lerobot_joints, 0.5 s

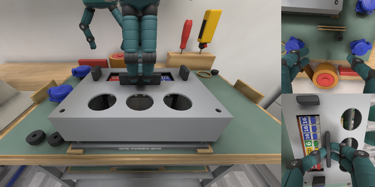R joints 119 37 -101 106 111 -66 -96, 375 0 127, -6 -1 -100, -100 0 6, 5, tips 0 -11 144, 12 11 145, -12 11 146. L joints 124 37 -124 74 -48 61 132, 553 101 138, 1 0 -100, 0 100 0, 79, tips 0 48 146, 12 -47 147, -12 -47 147. Torso joints 471. Base. Head 0 37. Camera 195 0 215, 80 0 -60, 0 -100 0
{"right_j1.pos": 119.5, "right_j2.pos": 37.0, "right_j3.pos": -100.6, "right_j4.pos": 105.6, "right_j5.pos": 110.9, "right_j6.pos": -65.5, "right_j7.pos": -96.0, "right_grip.pos": 4, "right_thumb_x.pos": 0.0, "right_thumb_y.pos": -11.0, "right_thumb_z.pos": 144.1, "right_index_x.pos": 11.5, "right_index_y.pos": 10.9, "right_index_z.pos": 145.5, "right_middle_x.pos": -11.5, "right_middle_y.pos": 10.5, "right_middle_z.pos": 146.0, "left_j1.pos": 124.3, "left_j2.pos": 36.9, "left_j3.pos": -123.7, "left_j4.pos": 74.4, "left_j5.pos": -48.0, "left_j6.pos": 61.2, "left_j7.pos": 132.0, "left_grip.pos": 62, "left_thumb_x.pos": 0.0, "left_thumb_y.pos": 48.5, "left_thumb_z.pos": 145.8, "left_index_x.pos": 11.5, "left_index_y.pos": -47.2, "left_index_z.pos": 146.8, "left_middle_x.pos": -11.5, "left_middle_y.pos": -47.4, "left_middle_z.pos": 146.7, "t1.pos": 470.6, "forward.pos": 0.0, "left.pos": 0.0, "turn_left.pos": 0.0, "pan.pos": -0.1, "tilt.pos": 37.1}

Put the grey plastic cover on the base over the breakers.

{"right_j1.pos": 118.8, "right_j2.pos": 36.6, "right_j3.pos": -101.4, "right_j4.pos": 106.8, "right_j5.pos": 108.0, "right_j6.pos": -63.7, "right_j7.pos": -94.6, "right_grip.pos": 0, "right_thumb_x.pos": 0.0, "right_thumb_y.pos": 3.3, "right_thumb_z.pos": 137.3, "right_index_x.pos": 11.5, "right_index_y.pos": -0.3, "right_index_z.pos": 140.7, "right_middle_x.pos": -11.5, "right_middle_y.pos": -1.5, "right_middle_z.pos": 140.6, "left_j1.pos": 124.3, "left_j2.pos": 36.9, "left_j3.pos": -123.8, "left_j4.pos": 74.5, "left_j5.pos": -48.0, "left_j6.pos": 61.2, "left_j7.pos": 132.0, "left_grip.pos": 63, "left_thumb_x.pos": 0.0, "left_thumb_y.pos": 48.6, "left_thumb_z.pos": 145.8, "left_index_x.pos": 11.5, "left_index_y.pos": -47.6, "left_index_z.pos": 146.8, "left_middle_x.pos": -11.5, "left_middle_y.pos": -48.1, "left_middle_z.pos": 146.6, "t1.pos": 470.6, "forward.pos": 0.2, "left.pos": 0.1, "turn_left.pos": 0.0, "pan.pos": -0.1, "tilt.pos": 37.0}
